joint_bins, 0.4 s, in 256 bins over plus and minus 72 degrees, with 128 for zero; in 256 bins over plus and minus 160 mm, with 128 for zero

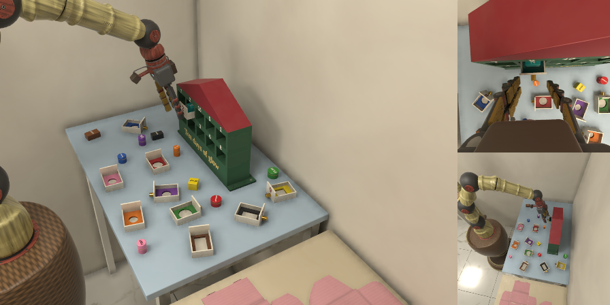R joints 1 6 19 95 -6 46 20, 640 -33 182, 25 -8 -97, -31 -95 0, 62. Torso joints 129. Base. Camera -149 -967 881, 61 54 -59, 67 -74 1

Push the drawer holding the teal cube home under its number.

132 127 128 129 129 127 124 121 128 128 128 128
